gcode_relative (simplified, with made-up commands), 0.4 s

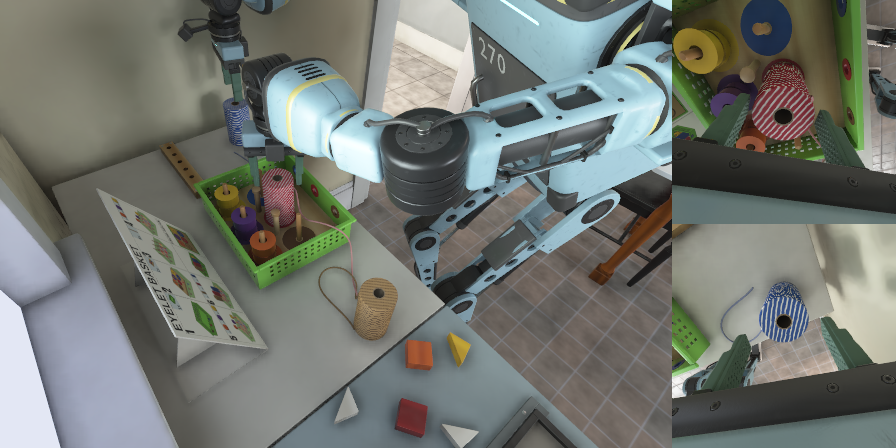R 585 -357 840, 1 0 -100, 19 -98 0, 77. L 526 -30 817, 0 1 -100, -99 15 0, 72. Base. Camera 587 546 1327, -21 -63 -75, -97 25 6

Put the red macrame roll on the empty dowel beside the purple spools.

T2 G91 G1 X-10.7 Y25.0 Z25.4 A-0.1 B-0.2 C12.2 S79.3
